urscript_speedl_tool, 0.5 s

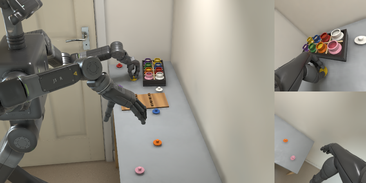R -47 691 939, 0 100 0, 100 0 7, 96, tips 15 -12 123, 21 106 124, 4 106 125, -13 107 122, -28 104 102. L -28 1005 1761, 0 100 0, -71 0 -70, 5, tips 15 -36 124, 24 -55 125, 6 -57 125, -10 -40 62, -21 -39 56. Base. Camera 1030, 0 53 85, 100 1 0

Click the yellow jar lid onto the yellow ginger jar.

speedl(in_tool([0.000, 0.000, 0.000, 0.00, 0.00, 0.00]), a=5) # right
rq_move(0) # right
set_thumb([0.000, 0.000, 0.000]) # right
set_index([0.000, 0.000, 0.000]) # right
set_middle([0.000, 0.000, 0.000]) # right
set_ring([0.000, 0.000, 0.000]) # right
set_little([0.000, 0.000, 0.000]) # right
speedl(in_tool([0.000, 0.000, -0.060, 0.00, 0.00, 0.00]), a=5) # left
rq_move(255) # left
set_thumb([0.000, -0.002, -0.001]) # left
set_index([-0.001, 0.002, -0.001]) # left
set_middle([0.000, 0.000, 0.000]) # left
set_ring([0.000, 0.000, -0.006]) # left
set_little([-0.002, -0.002, -0.006]) # left
set_base([0.000, 0.000, 0.000])
